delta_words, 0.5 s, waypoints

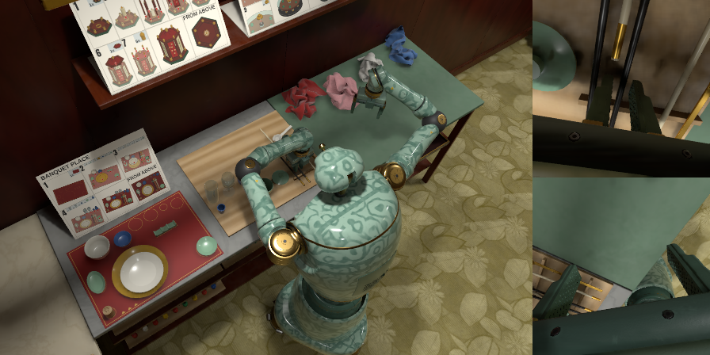R 461 1394 1213, -1 100 1, 97 1 -23, 99. L 192 1591 1065, 0 100 0, 83 0 56, 20. Base. Camera 1627, 3 84 54, 100 -3 0

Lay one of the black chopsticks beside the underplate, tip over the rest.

R right 0 L right 0 close 20 B500500500
